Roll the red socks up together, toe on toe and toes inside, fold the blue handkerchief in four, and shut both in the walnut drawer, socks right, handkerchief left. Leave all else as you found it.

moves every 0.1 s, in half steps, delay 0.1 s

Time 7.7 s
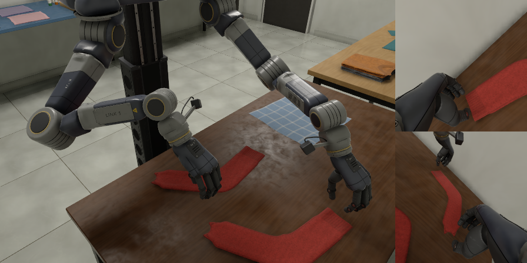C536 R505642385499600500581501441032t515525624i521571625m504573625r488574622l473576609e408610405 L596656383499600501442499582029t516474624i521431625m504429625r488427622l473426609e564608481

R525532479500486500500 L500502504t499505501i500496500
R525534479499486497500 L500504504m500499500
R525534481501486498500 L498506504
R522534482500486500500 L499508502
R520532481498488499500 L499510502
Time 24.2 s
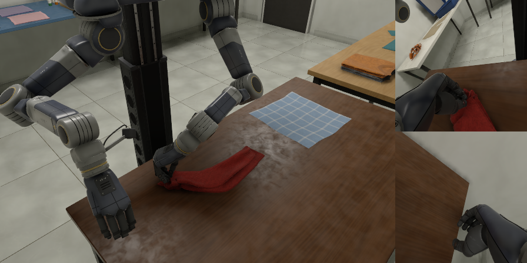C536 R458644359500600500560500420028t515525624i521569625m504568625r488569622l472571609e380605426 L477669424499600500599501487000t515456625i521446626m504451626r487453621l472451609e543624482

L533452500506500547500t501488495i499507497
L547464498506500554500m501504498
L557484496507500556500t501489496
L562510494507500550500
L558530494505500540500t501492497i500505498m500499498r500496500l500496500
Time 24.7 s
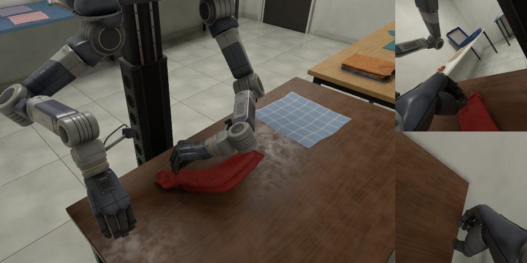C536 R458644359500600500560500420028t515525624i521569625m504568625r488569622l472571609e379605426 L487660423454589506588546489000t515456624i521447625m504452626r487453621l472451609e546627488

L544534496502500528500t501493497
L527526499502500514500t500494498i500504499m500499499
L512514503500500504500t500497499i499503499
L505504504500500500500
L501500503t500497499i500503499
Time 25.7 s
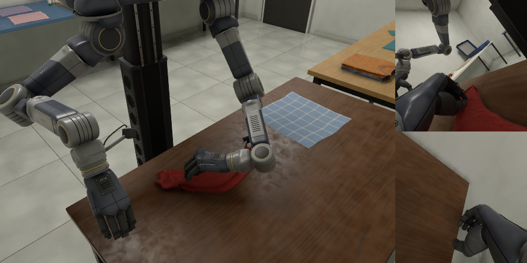C536 R458644359500600500560500420028t515525624i521569625m504568625r488569622l472571609e379605426 L496666422443582507581557490000t515458624i522444626m504447625r487446621l472444609e546625486

L513492502496500471500t500513500i500490500m500489500r500489500l500492500
L515488501496500467500t500508500m500492500l500493500
L514484502495500464500i499499499l500494500
L503470504494500457500m500498500e523484498
L485460504494500451500
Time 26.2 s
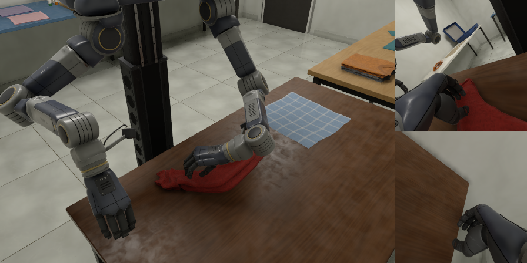C536 R458644359500600500560500420028t515525624i521569625m504568625r488569622l472571609e379605426 L500664422468595504594532488021t515471624i521435625m504436625r487435621l473434609e550625488

L452466508493500444500
L426478511493500444500
L428486512494500453500
L447492510496500467500
L472496507497500483500
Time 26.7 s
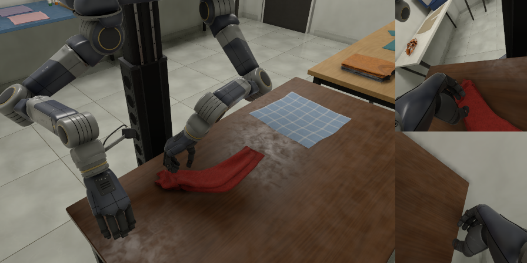C536 R457644359500600500560500420028t515525624i521569625m504568625r488569622l472571609e379605426 L488658423515599498598485487021t515472624i521435625m504435625r487435621l473432609e549618479

R503498504
L501500503
hold
Lt500504500i500495500m500495500r500495500l500495500
L492502503500500504500t500513500i500487500m500487500r500489500l500487500
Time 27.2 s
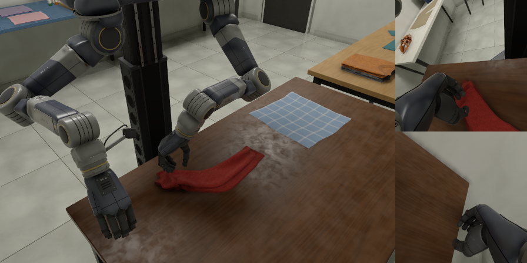C536 R458644359500600500560500420028t515525624i521569625m504568625r488569622l472571609e380605426 L486657423520598497597480488021t515472624i521435625m504435625r487435621l473432609e547617476

L485504504502500510500t500516500i500484500m500484500r500489501l500486500
L477508507502500514500r500488500
L472510507503500517500l500495500
L475510506501500516500l500497500
L483506503500498513500
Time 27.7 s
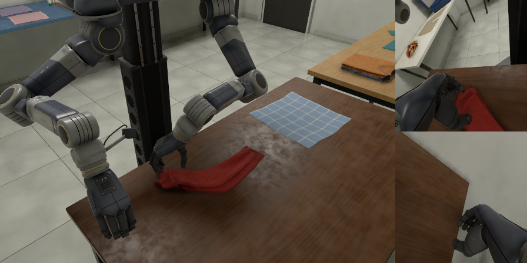C536 R458644359500600500560500420028t515525624i521569625m504568625r488569622l472571609e380605426 L480660424509600500599491487054t515488624i521419625m504419625r487419622l472417610e546619478

L491502505
hold
hold
hold
L501508503t500494500i500505500m500505500r500505500l500504500
L501518503
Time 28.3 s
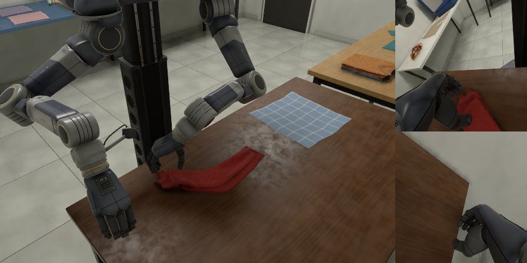C536 R458644359500600500560500420028t515525624i521569625m504568625r488569622l472571609e380605426 L478661425504600500599496488053t515487624i521420625m504419625r487419621l472416610e545621480

L501528503i500505500m500505500r500505500
L501534503t500496500i500505500m500505500r500505500l500504500
L501538503t500497500i500505500m500505500r500505500
L501534503t500497500i500504500m500505500r500505500l500504500
L501522503t500497500i500504500m500505500r500505500l500504500
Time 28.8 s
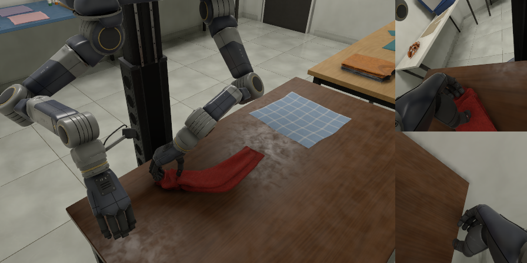C536 R458644359500600500560500420028t515525624i521569625m504568625r488569622l472571609e380605426 L478669425505600500599496488039t515481624i521427625m504427625r487427621l472422610e543623481

L501510503t500497500i500504500m500505500r500505500l500504500
L503508504t500496500i500504500m500505500r500505500l500504500
Lt500496500i500504500m500505500r500505500l500504500
Lt500496500i500504500m500505500r500505500l500504500
Lt500496500m500505500r500505500l500505500
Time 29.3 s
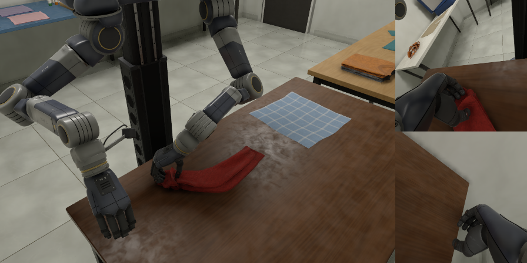C536 R457644359500600500560500420028t515525624i521569625m504568625r488569622l472571609e380605426 L478670425504600500599496488028t515477624i521433625m504435625r487434621l472429610e543624482

Lt500496500i500503500m500505500r500505500l500505500
Lt500495500i500503500m500505500r500505500l500506500
Lt500495500i500503501m500505500r500505500l500506500
Lt500495500i500503501m500505500r500505500l500506500
Lt500495500i500503500m500505500r500505500l500506500
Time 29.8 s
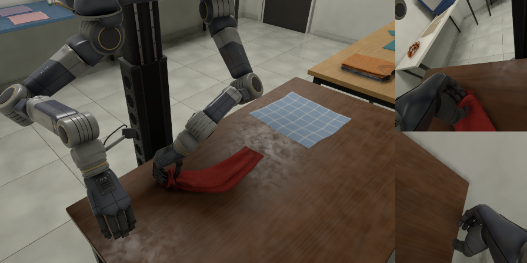C536 R458644359500600500560500420028t515525624i521569625m504568625r488569622l472571609e380605426 L478670425504600500599496488017t515472625i521437625m504442625r487442622l472437610e543624482

Lt500494500i500505500m500505500r500505500l501506500
Lt500494500i500505500m500505500r500505500l501506500
Lt500493500m500505500r500505500l500506500
Lt500493499i500505500m500505500r500505500l500506500
Lt500491499i500505500m500506500r500504500l500506499
